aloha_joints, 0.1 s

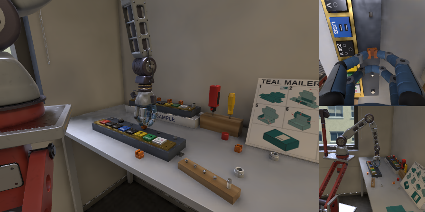R joints 66 45 124 4 9 -9, 408 -404 70, 2 -2 -100, 48 -88 2, 16, tips 18 -14 145, 18 18 146, -18 4 140, -18 -4 140. Torso joints 513. Camera -221 -188 324, 88 -39 -25, -41 -91 -1
[1.148, 0.791, 2.164, 0.073, 0.163, -0.149, 0.13, 0.018, -0.014, 0.145, 0.018, 0.018, 0.146, -0.018, 0.004, 0.140, -0.018, -0.004, 0.140, 0.513]

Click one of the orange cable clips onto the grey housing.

[1.148, 0.798, 2.174, 0.062, 0.134, -0.138, 0.01, 0.018, 0.025, 0.118, 0.018, -0.039, 0.095, -0.018, -0.036, 0.104, -0.018, 0.038, 0.103, 0.513]
